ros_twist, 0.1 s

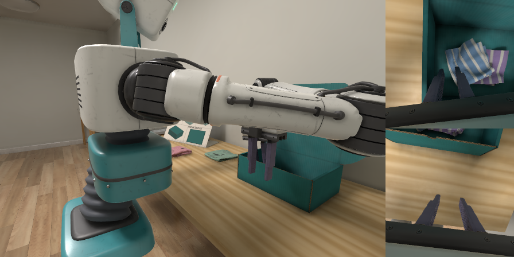R 397 -180 145, 0 0 -100, 3 -100 0, 50. L 629 -4 67, 17 -8 -98, 23 -97 12, 28. Base. Camera -89 -558 405, 52 83 -20, 85 -53 0

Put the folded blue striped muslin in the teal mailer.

right_twist: {linear: {x: 0.000, y: 0.000, z: 0.000}, angular: {x: 0.00, y: 0.00, z: 0.00}}
right_gripper: {position: 0.050}
left_twist: {linear: {x: -0.006, y: -0.008, z: 0.094}, angular: {x: 0.01, y: -0.05, z: -0.26}}
left_gripper: {position: 0.029}
cmd_vel: {linear: {x: 0.000, y: 0.000}, angular: {z: 0.00}}
